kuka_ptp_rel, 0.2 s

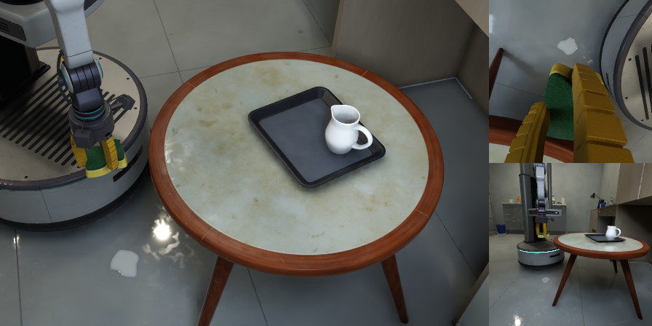R joints 32 64 113 4 67, 372 -195 433, -1 0 -100, -99 15 1, 52. Torso joints 223. Camera 1043 -841 1438, -29 59 -75, 88 47 3

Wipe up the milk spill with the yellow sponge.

PTP_REL {A1 0.84, A2 9.13, A3 -5.68, A4 -3.63, A5 -0.09}
GRIP(48.5)
